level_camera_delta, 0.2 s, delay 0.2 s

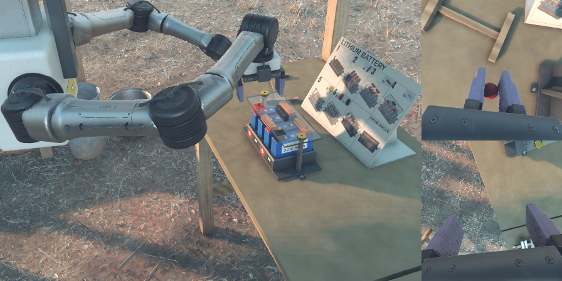R 110 625 1084, 4 100 6, 98 -5 20, 94. L 117 860 1619, 62 76 21, 32 0 -95, 21. Base. Camera 1843, -2 58 81, 100 3 0

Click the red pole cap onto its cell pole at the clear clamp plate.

R500500500 L515458394500500500479 B500500500
